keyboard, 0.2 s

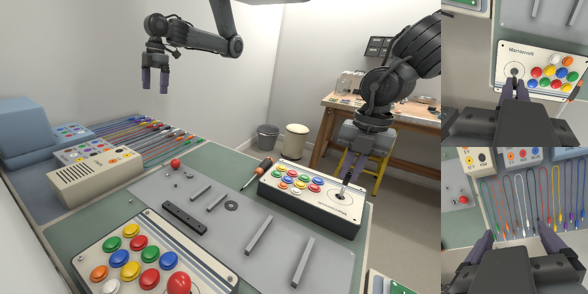R -244 177 780, -10 99 -14, -80 0 60, 94. L 324 276 398, 0 100 0, -80 0 61, 12. Base. Camera 400, 2 48 88, 100 -4 0

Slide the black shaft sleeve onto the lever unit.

L> d1 f12 s1 x4
